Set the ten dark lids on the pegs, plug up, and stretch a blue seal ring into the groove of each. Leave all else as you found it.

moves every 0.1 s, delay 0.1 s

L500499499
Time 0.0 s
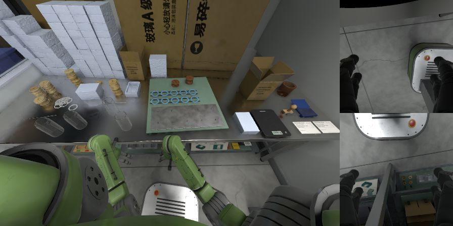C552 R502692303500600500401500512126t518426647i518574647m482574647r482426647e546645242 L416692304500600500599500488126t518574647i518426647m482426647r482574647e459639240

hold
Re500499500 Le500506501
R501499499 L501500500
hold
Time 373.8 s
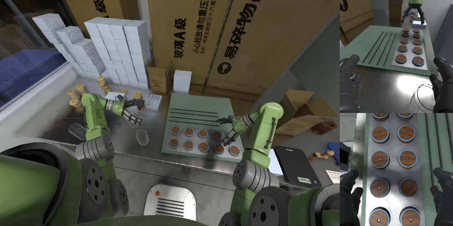C552 R577654333451587506512499599126t519426647i518573646m482573647r482427647e567607263 L455634356591541504504500400126t519573646i518427647m482427647r482573647e433603285

hold
hold
hold
hold
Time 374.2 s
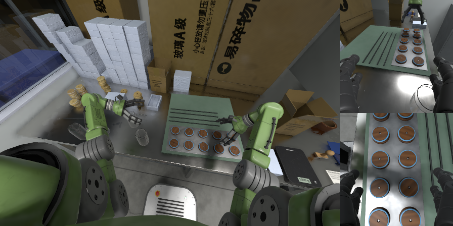C552 R577654333451587506512500599126t519427647i518573646m482573647r482427647e567607264 L455634356591540504504501400126t519573646i518427647m482427647r482573647e433603285

hold
hold
hold
hold
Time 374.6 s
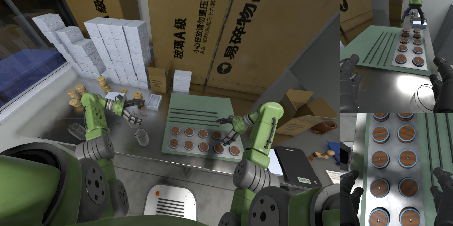C552 R577654333451587506512500599126t519427647i518573646m482573647r482427647e567607264 L455634356591540504504501400126t519573646i518427647m482427647r482573647e433603285

hold
hold
hold
hold
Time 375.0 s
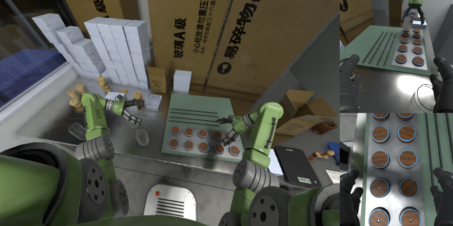C552 R577654333451587506512500599126t519427647i518573646m482573647r482427647e567607264 L455634356591540504504501400126t519573646i518427647m482427647r482573647e433603285

done
